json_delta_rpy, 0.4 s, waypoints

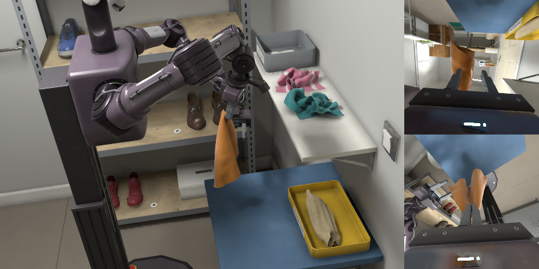R 404 -44 387, -23 13 -97, -47 -88 0, 3. L 435 53 222, -17 -96 -22, 98 -17 0, 45. Base. Camera 240 -1318 1207, 4 82 -57, 99 -12 -9

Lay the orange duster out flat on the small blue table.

{"right": {"position": {"x": 0.6, "y": -0.3, "z": -0.4}, "rotation": {"roll": 0.0, "pitch": 0.1, "yaw": 0.0}, "grip": 0.05}, "left": {"position": {"x": -1.0, "y": -8.0, "z": -2.0}}, "base": {"forward": 0.0, "left": -0.1, "turn_left": 0.0}}
